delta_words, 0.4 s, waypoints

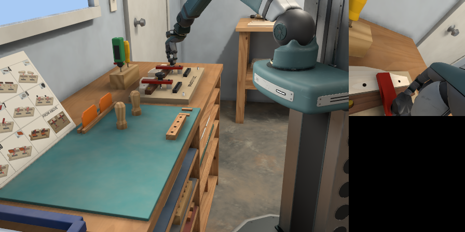R -25 391 1626, -1 100 0, -46 -1 89, 25, tips 16 20 124, 14 75 126, 6 44 70. Base. Camera 1284, -1 39 92, 100 3 0

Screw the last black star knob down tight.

R right 0 tipaway 0 close 16t480512500i520488500m500500499 B500500500
